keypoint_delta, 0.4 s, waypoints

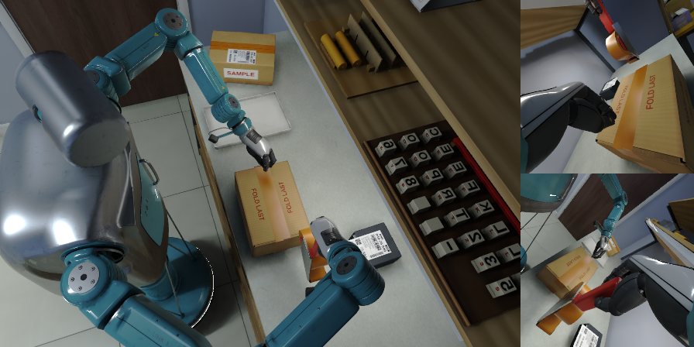R 174 799 272, 15 98 15, -30 -10 95, 16, tips 16 30 124, 20 61 126, 5 61 125. L 54 1000 592, 25 95 -19, -78 32 55, 0, tips 14 -47 123, 22 -53 125, 4 -50 125. Base. Camera 1161, 4 87 49, 100 -4 0

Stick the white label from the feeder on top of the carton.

R546558467536486534544487506t503524491i500481493m500493497 L534493522480505507479508504t501502500i500503499m500501500
